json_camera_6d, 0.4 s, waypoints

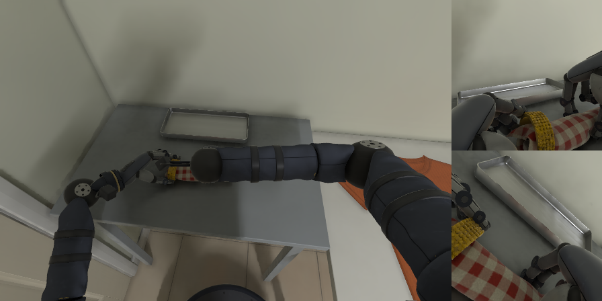R -49 67 668, 0 61 79, 2 -79 61, 24, tips 15 25 125, 23 64 126, 6 64 126, -10 41 64, -22 39 58. L -165 66 657, 72 33 62, -23 94 -24, 50, tips 21 -25 127, 25 -95 127, 2 -85 129, -13 -91 121, -28 -92 108. Base. Camera 583, 0 -62 -79
{"right": {"position": [-0.049, 0.067, 0.668], "rotation": [-1.000, -0.021, 0.014, 0.025, -0.788, 0.615], "gripper": 0.024, "thumb": [0.015, 0.025, 0.125], "index": [0.023, 0.064, 0.126], "middle": [0.006, 0.064, 0.126], "ring": [-0.010, 0.041, 0.064], "little": [-0.022, 0.039, 0.058]}, "left": {"position": [-0.165, 0.066, 0.657], "rotation": [0.661, -0.031, -0.749, -0.225, 0.945, -0.237], "gripper": 0.050, "thumb": [0.021, -0.025, 0.127], "index": [0.025, -0.095, 0.127], "middle": [0.002, -0.085, 0.129], "ring": [-0.013, -0.091, 0.121], "little": [-0.028, -0.092, 0.108]}, "base": [0.000, 0.000, 0.000]}

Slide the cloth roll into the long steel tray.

{"right": {"position": [-0.049, 0.067, 0.668], "rotation": [-1.000, -0.021, 0.014, 0.025, -0.788, 0.615], "gripper": 0.021, "thumb": [0.015, 0.027, 0.125], "index": [0.023, 0.063, 0.126], "middle": [0.006, 0.062, 0.125], "ring": [-0.010, 0.041, 0.064], "little": [-0.021, 0.039, 0.058]}, "left": {"position": [-0.155, 0.066, 0.657], "rotation": [0.669, -0.052, -0.741, -0.193, 0.951, -0.240], "gripper": 0.035, "thumb": [0.021, -0.045, 0.123], "index": [0.024, -0.084, 0.128], "middle": [0.003, -0.078, 0.129], "ring": [-0.013, -0.091, 0.121], "little": [-0.028, -0.094, 0.108]}, "base": [0.000, 0.000, 0.000]}
